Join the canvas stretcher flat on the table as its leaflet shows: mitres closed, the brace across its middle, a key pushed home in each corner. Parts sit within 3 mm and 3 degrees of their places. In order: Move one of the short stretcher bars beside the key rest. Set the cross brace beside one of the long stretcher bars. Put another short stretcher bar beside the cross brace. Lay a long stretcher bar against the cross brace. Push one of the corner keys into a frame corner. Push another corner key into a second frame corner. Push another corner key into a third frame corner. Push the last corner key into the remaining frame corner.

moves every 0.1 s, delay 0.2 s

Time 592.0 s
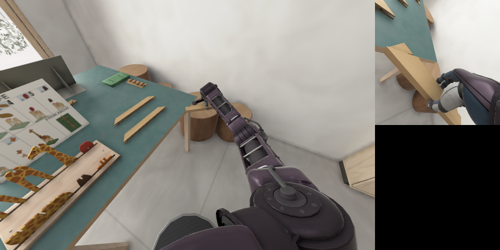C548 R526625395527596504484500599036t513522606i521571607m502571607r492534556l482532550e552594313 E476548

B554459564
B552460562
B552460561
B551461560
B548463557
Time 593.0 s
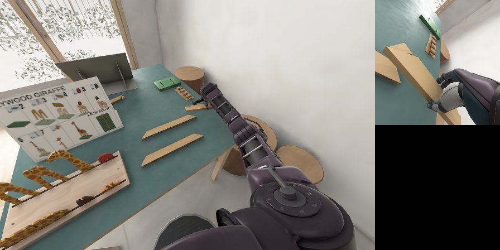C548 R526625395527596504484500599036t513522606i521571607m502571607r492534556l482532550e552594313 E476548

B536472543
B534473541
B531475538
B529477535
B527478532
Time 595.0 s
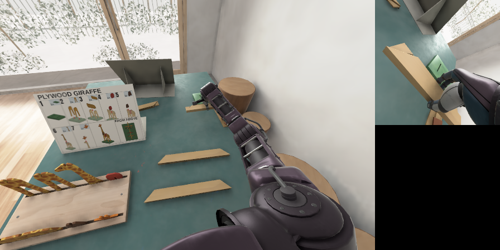C548 R527625395527596505481500598036t513522606i521571607m502571607r492534556l482532550e554594313 E476548

R506503485500479501500
R506503485500479501500
R506504485500479500500
R507504485500479500500
R507504485500480501500
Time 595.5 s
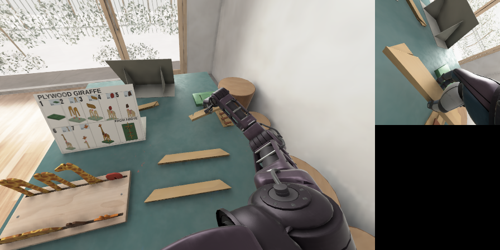C548 R530628388523596514448500585036t513522606i521571607m502571607r492534556l482532550e567594306 E476548

R507504485500480501500
R507504485500480500500
R507504486500479500500
R507504486499479500500
R507505486499479501500
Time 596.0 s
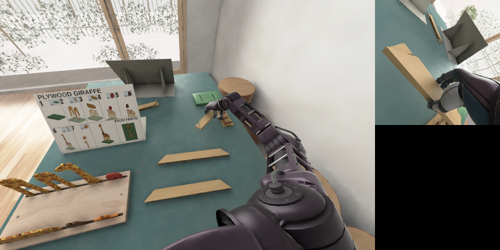C548 R533630381516596522422499562036t513522606i521571607m502571607r492534556l482532550e577592301 E476548

R506506486500479501500
R506506486500479500500
R506507487500479500500
R506507487499479500500
R505508488499479500500
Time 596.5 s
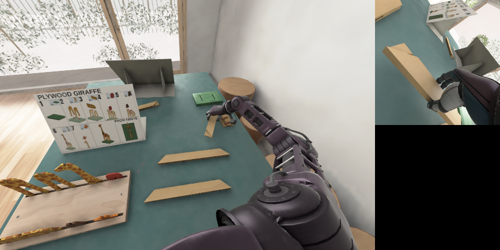C548 R537633375507596526405499530036t513522606i521571607m502571607r492534556l482532550e581590298 E476548

R505508488500480500500
R504510489500481500500
R504512490500484500500
R502515491500490500500
R501516492
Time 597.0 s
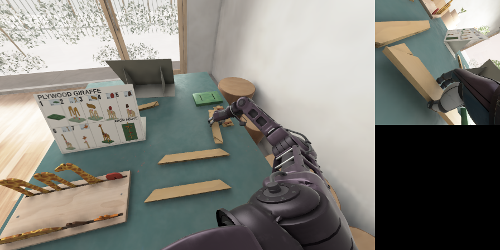C548 R539638369498597526400499496036t513522606i521571607m502571607r492534556l482532550e580591298 E476548

R500511495499499499500
hold
hold
hold
hold
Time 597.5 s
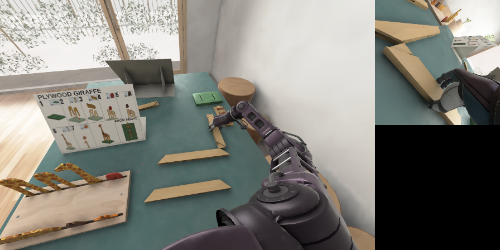C548 R540644367496597525401499487036t513522606i521571607m502571607r492534556l482532550e579593298 E476548

hold
hold
R499499500
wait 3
R502499499502501500500
R505499499
R506500497502501499500
R504500496
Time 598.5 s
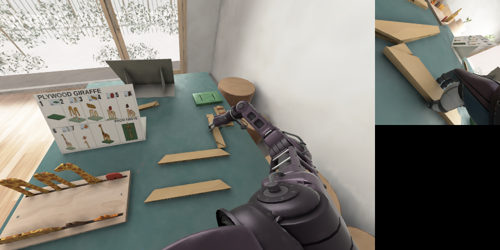C548 R540644367496597526401499487036t513522606i521571607m502571607r492534556l482532550e579593298 E476548

R502500494
R500499494
R500499495
hold
hold
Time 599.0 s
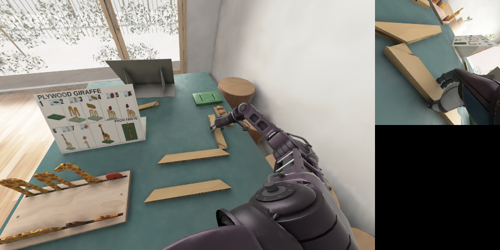C548 R542644365497596527401500488036t513522606i521571607m502571607r492534556l482532550e582592296 E476548

hold
R500499495
R501499489
R501499486
R501499485
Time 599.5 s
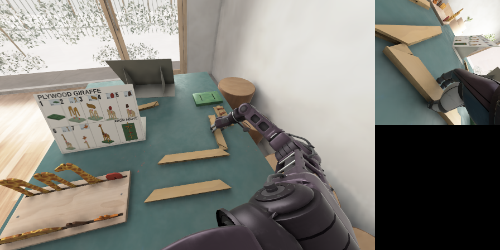C548 R542644364497596527401500488036t513522606i521571607m502571607r492534556l482532550e583592295 E476548

R501499486
R501499487
R500499491
hold
hold
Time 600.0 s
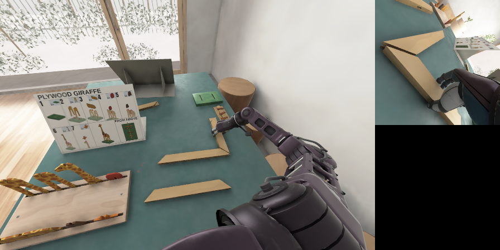C548 R543644358497596527401500488036t513522606i521571607m502571607r492534556l482532550e588590290 E476548

hold
hold
R499500498
R499500497
R499499497
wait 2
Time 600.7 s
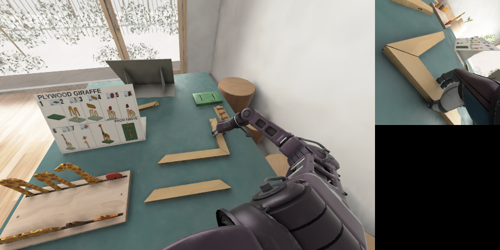C548 R543644357497596527401500488036t513522606i521571607m502571607r492534556l482532550e589590289 E476548

hold
Rt498492500i500505500m500507501
Rt498491499i500507499m500507500
Rt499490499m500507500
Rt499492499i499505499m500504499
Rt499496499i498502500m501502499
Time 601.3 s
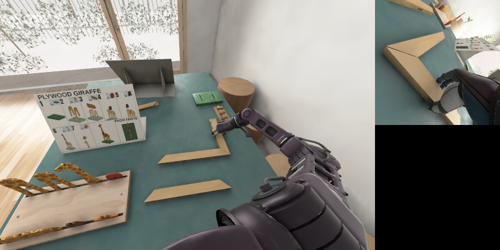C548 R543644356497596527401500488044t512518606i521574607m502575608r492534556l482532550e589590289 E476548

Rt499500500i497501500
Rt499503500m501501499
Rm501500499
Ri499501499
hold
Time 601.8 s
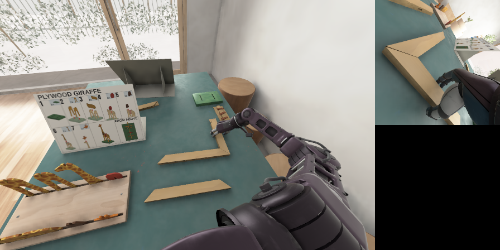C548 R543644356497596527401500488054t510512605i519578606m503579606r492534556l482532550e589590289 E476548

Ri500500499
hold
hold
R499489499
R499478499
R500471499
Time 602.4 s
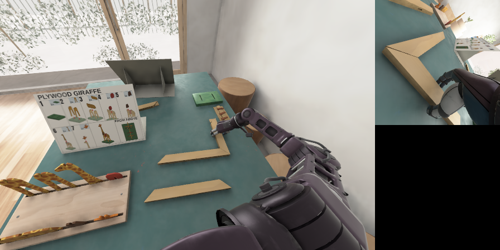C548 R543643356497596527401500488052t510514605i518578605m503579606r492534556l482532550e589590289 E476548

R500473500
R499482500
hold
R499498499
hold
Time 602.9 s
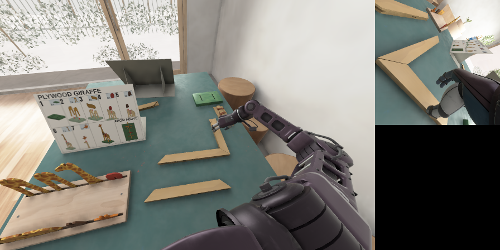C548 R543633356497596527401500488052t510514605i518578605m503579606r492534556l482532550e592584289 E476548

hold
R495498485e509489494
R492496471e518477486
R491489466
R491483468
R489479471e514471488
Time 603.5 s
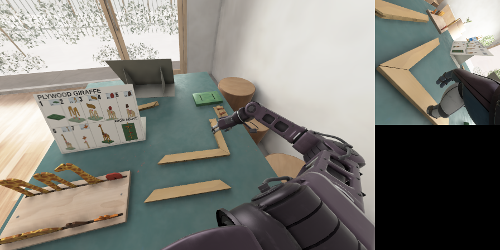C548 R542632351497596527401500488052t510514605i518578605m503579606r492534556l482532550e596580286 E476548

R488476469499499501500e510495481
R489472467e508515474
R491471466500500500500
R492472467
R492476471
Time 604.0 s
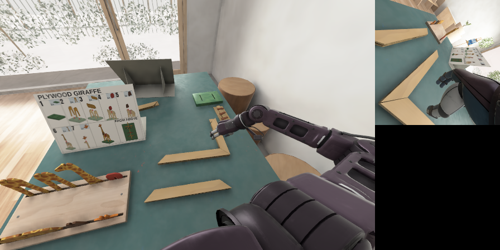C548 R537621336496596527401499488052t510514605i518578605m503579606r492534556l482532550e602571278 E476548

R493479476e503504487
R495488486
R497495494
hold
hold
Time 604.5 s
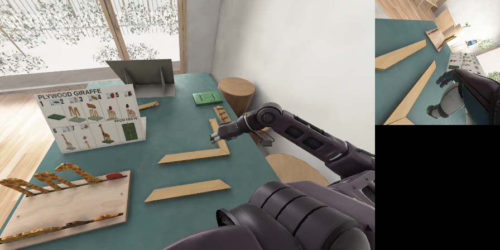C548 R534610323496596528401500488052t510514605i518578605m503579606r492534556l482532550e604576270 E476548

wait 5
R499500500
B498503498
B496506495
R498500499 B494510492
B491513489
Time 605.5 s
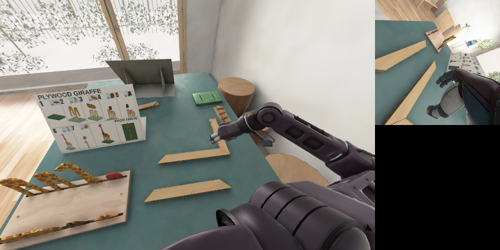C548 R534610323496596527401500488052t510514605i518578605m503579606r492534556l482532550e604576270 E476548

B489517486
B487520484
B485524481
B483527478
R499499499 B481530475
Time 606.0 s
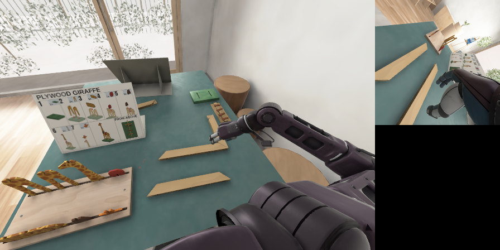C548 R534610323496596527401500488052t510514605i518578605m503579606r492534556l482532550e604576270 E476548

B479533473
B477537471
B475539469
B473542466
B472545464
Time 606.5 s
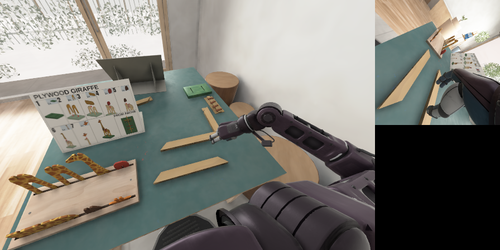C548 R534610323496596527401500488052t510514605i518578605m503579606r492534556l482532550e604576270 E476548

B470548462
B469550460
B468552458
B467554457
B466556456
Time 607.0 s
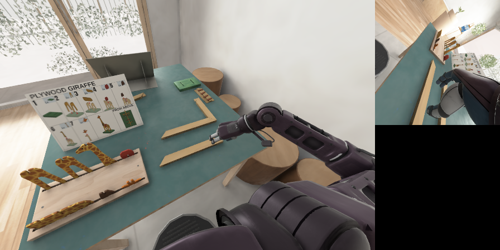C548 R534610323496596527401500488052t510514605i518578605m503579606r492534556l482532550e604576270 E476548

B465558454
B464560452
B463561451
B463561451
B462562450
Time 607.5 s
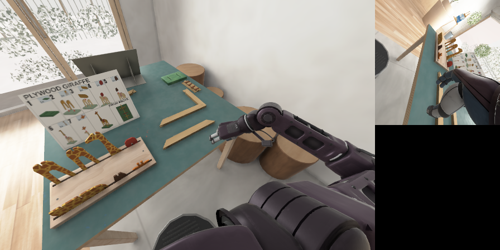C548 R534610323496596527401500488052t510514605i518578605m503579606r492534556l482532550e604576270 E476548

B461565448
B461565448
B461564449
B461565449
B461565449
